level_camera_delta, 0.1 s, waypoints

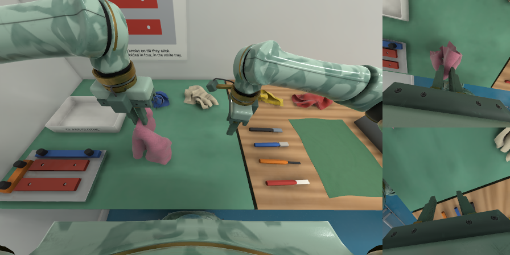R 133 351 257, -1 100 -1, 17 1 99, 50. L -141 276 218, -1 100 -1, 100 1 -4, 13. Base. Head 0 55. Camera 1292, 0 82 57, 100 0 0

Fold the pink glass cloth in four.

R499500499500499500500 L542522474500496500498 B500500500 E499500
